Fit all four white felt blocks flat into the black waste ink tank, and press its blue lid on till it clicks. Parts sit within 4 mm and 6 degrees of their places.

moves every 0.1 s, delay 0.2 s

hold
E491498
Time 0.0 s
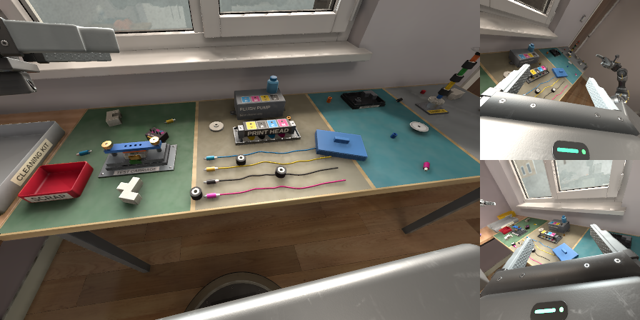C550 R624531321428511569569496572110e653561219 L459521314580520557560466427110e355545271 E489549

E472495
E454491
E450491
E464493
hold
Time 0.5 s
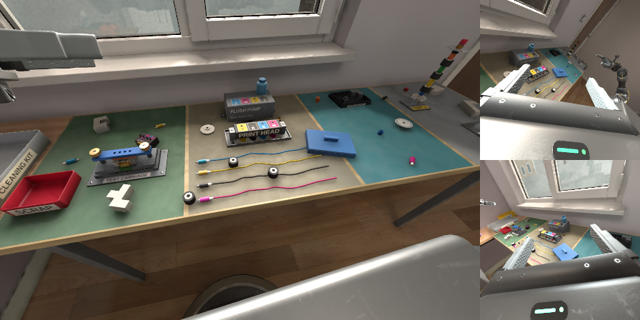C549 R616532331423511563563496578110e654561231 L452522310575520563566466433110e352546259 E484548

hold
hold
hold
hold
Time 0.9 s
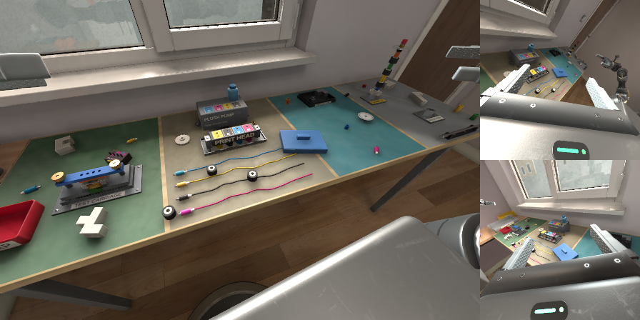C547 R603532344416511553553496585110e652562250 L442522303567520572573466441110e349546241 E477547

hold
R500499500
R500497500e500497500 L500497500e500497500
R500493500e500493500 L500492500e500492500
R500487500e500487500 L500487500e500487500
R500482500e500482500 L500483499e500483500
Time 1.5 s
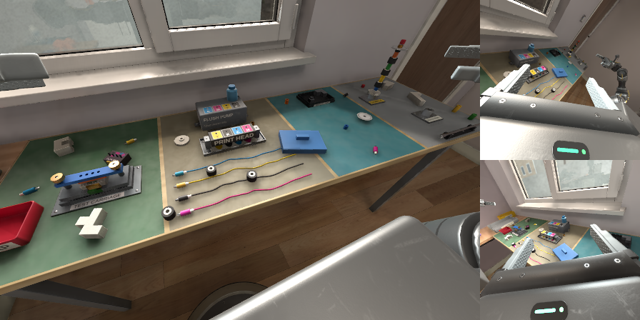C547 R602532344416511553553496585110e652562250 L442522303566520572574466441110e349547240 E477547

R500478500e500478500 L500478500e500479500
R500475499e500478502 L500474500e501476501
R500475499e500478502 L500474500e501476501
R500476500e500478501 L500477500e500477500
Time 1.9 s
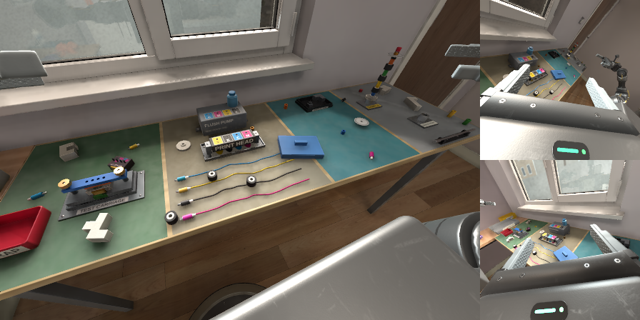C547 R602531344416512553553496585110e652562251 L442521303566520572574466441110e350547240 E477547

R499479500e500478500 L500480500e500479500
R499477500e500477500 L500477500e500477500
R500478500e500478499 L500478500e500478500
R500479500e500479500 L500479500e500480500
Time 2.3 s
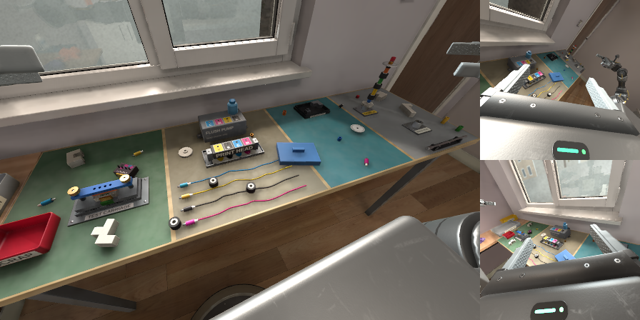C547 R602531344416512553553496585110e652562251 L442521303566520572574466441110e350546241 E477547

R500480500e500480500 L500481500e500481500
R500480500e500480500 L500480500e500480500
R500480500e500480500 L500480499e500480500
R500480500e500480500 L499479499e500480500
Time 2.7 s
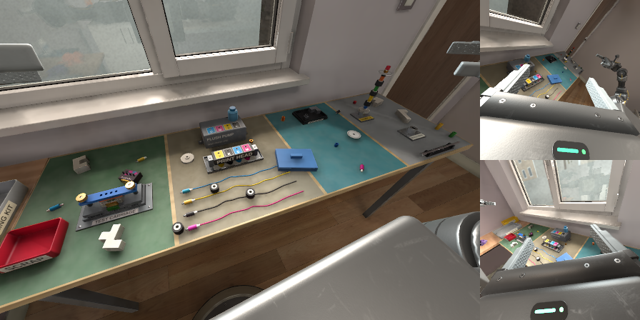C547 R602530344416512553553496585110e652561251 L442520303566520572574466441110e350546241 E477547

R500479500e500479500 L500479500e500479500
R500480500e500480500 L500480500e500479500
R500478500e500478500 L500478500e500478500
R500477500e500477500 L500477500e500477500
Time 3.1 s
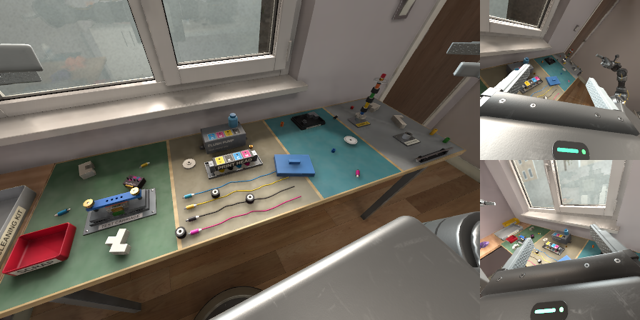C547 R602530344416511553553496585110e652562251 L442520303566520572574466441110e350546241 E477547

R500475499e500476500 L500476500e500476500
R500477499e500477500 L500477500e500477500
R499476500e500476500 L500476500e500476500
R500476500e500475500 L500476500e500476500
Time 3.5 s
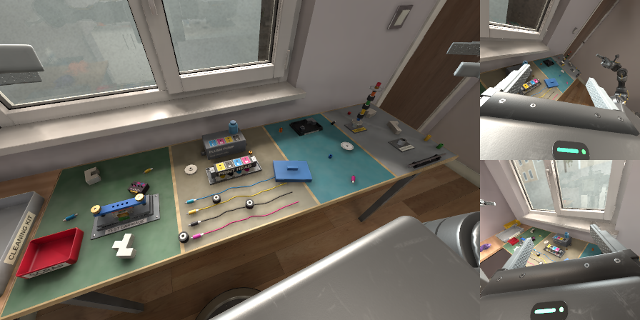C547 R602531344416512553553496585110e652562251 L442521303566520572574466441110e350546241 E477547

R500475500e500475500 L500475500e499476499
R500476500e500476500 L500476499e500476500
R500476500e500477500 L500476499e500476500
R500478500e500478500 L500478500e500478500
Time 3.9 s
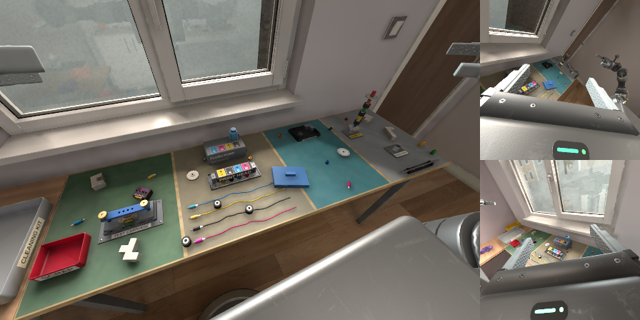C547 R602531344416512553553496585110e652562251 L442521303567520572574466441110e350546241 E477547

R500480500e500479499 L499480500e500480500
R500483500e500480498 L499482500e499482499
R499486500e500483498 L500486500e499485499
R500491499e500490499 L500492500e500490499
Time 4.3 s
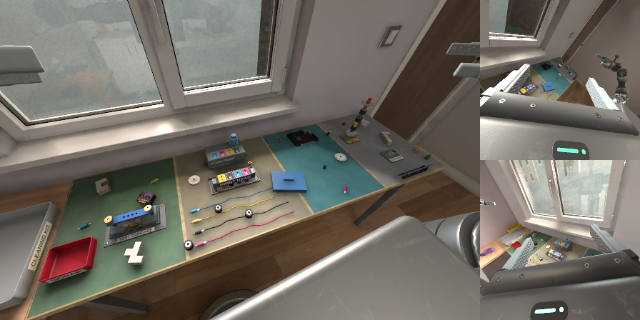C547 R602531344416512553553496585110e652562251 L442521303566520572574466441110e350546240 E477547

R500496500e500496500
hold
L500499500
hold
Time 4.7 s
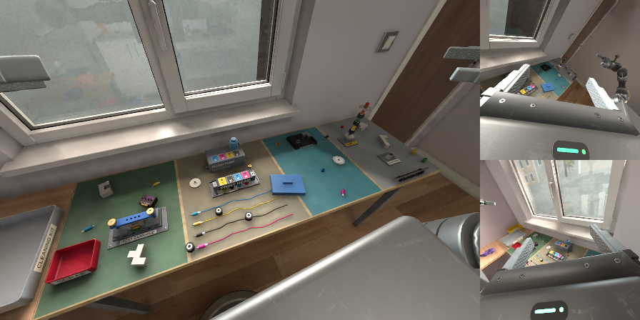C547 R602533344416511553553496585110e652562250 L442523303566520572574466441110e349546240 E477547

hold
hold
B502500495
B506500483
B512500466
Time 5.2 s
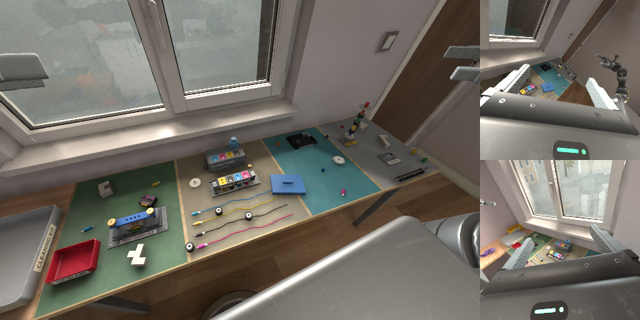C547 R602532344416511553553496585110e652561250 L442522303566520572574466441110e349546240 E477547

R501500501 L501500503 B517499450
R502501501 B522499437
B525498429
L501500501 B525498428
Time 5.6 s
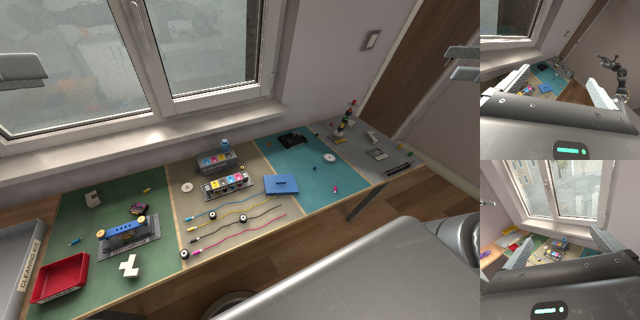C547 R602532344416511553553496585110e652561251 L442522303566519572574466441110e350546241 E477547

B524498430
B522499437
B519499449
B513499463
